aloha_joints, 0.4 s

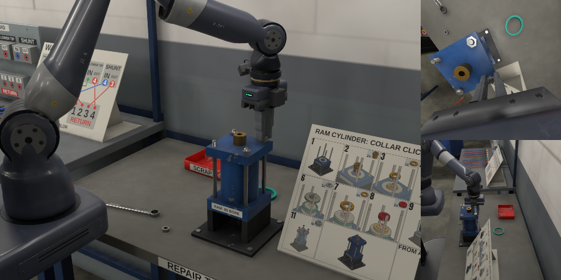R joints 40 38 73 0 69 59, 449 -322 248, 0 0 -100, 99 -14 0, 17. Torso joints 561. Base. Camera -528 -850 665, 77 53 -36, 57 -82 -2
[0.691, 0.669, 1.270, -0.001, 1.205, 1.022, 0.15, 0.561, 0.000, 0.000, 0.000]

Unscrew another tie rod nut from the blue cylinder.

[0.693, 0.669, 1.269, 0.002, 1.200, 0.153, 0.11, 0.561, 0.000, 0.000, 0.000]
